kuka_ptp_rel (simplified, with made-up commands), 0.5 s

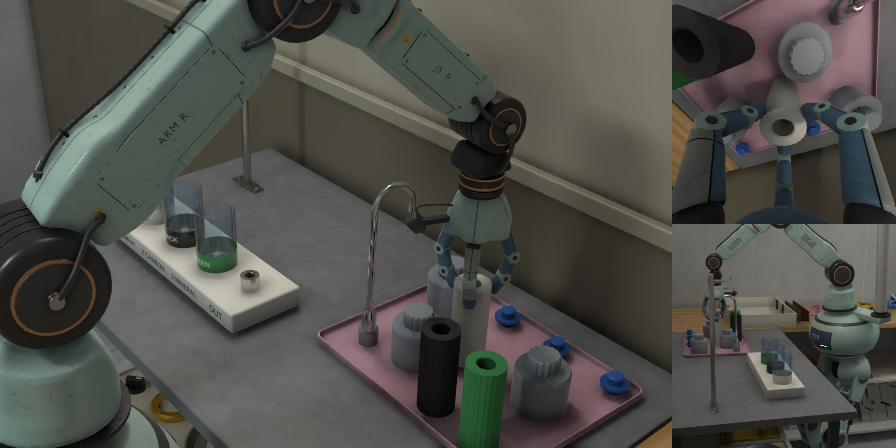R joints 30 39 88 3 48 -46, 482 -285 952, -1 -1 -100, 97 25 -1, 44, tips 0 -31 146, 25 15 146, -26 15 147. Torso joints 313. Base. Camera -549 -625 1647, 77 41 -49, 48 -88 0

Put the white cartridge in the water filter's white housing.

PTP_REL {A1 -4.70, A2 1.30, A3 -16.49, A4 -2.66, A5 14.81, A6 6.44}
GRIP(29.7)
